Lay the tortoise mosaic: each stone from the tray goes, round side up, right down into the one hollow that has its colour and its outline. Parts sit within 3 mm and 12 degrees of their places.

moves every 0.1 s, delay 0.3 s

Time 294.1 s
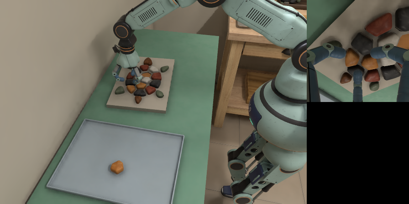C544 R473677472499600500597501523049t500468634i529516633m472516633e546571454

R497498433500474500500
R498499433500474500500
R499500433499474500500
R498500433499474499500
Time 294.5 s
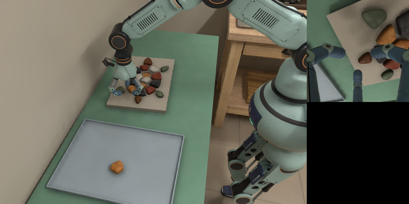C544 R472674450499600501586500551049t500467634i529516634m472516633e546566441

R497500433500474499500
R497500432500474500500
R498501432499474500500
R498503434499474500500
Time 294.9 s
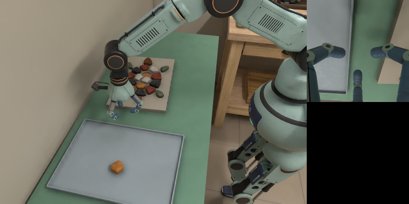C544 R470673417500600501556500583049t500467634i529516634m472516633e546566426

R497507435499474500500
R498511442500477500500
R498514451500481500500
R499513469499488500500
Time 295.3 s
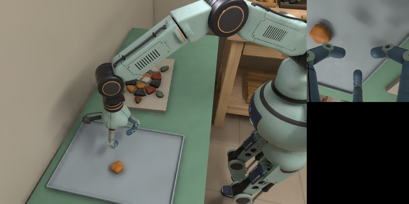C544 R469674388500600501519499598049t500467634i529516634m472516633e545572411

R499510485499494500500
R500505495
hold
R500500500
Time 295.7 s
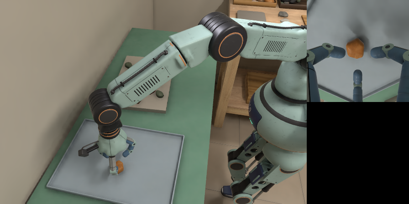C544 R468679370500600501496499600049t500467634i529516634m472516633e543584400

hold
R500501500t500498502i502501502m498501503
R500509500
R501517500
R501517500
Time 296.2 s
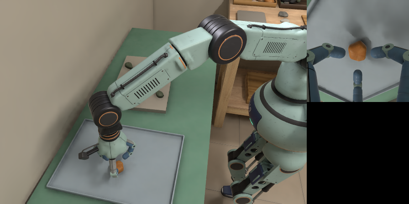C544 R468681369500600500494500600049t500467634i529516634m472516633e543585399

R500511500
R500505500t500500499
R500502500
Rt500499500
